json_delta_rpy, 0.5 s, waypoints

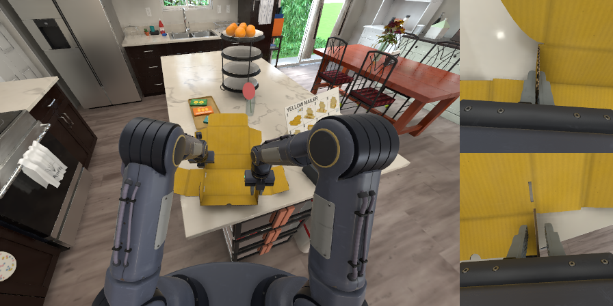R 435 -114 49, -5 0 -100, 0 -100 0, 26. L 602 124 51, 46 0 -89, 1 -100 0, 2. Base. Head 0 46. Camera 55 0 683, 70 0 -72, 0 -100 0

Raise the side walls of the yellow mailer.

{"right": {"position": {"x": -5.9, "y": 1.7, "z": -11.4}, "rotation": {"roll": 0.7, "pitch": -34.9, "yaw": -0.5}}, "left": {"position": {"x": 11.5, "y": -0.8, "z": -3.6}, "rotation": {"roll": 0.0, "pitch": 13.6, "yaw": 0.0}, "grip": 0.00}, "head": {"pan": -0.1, "tilt": 0.0}}
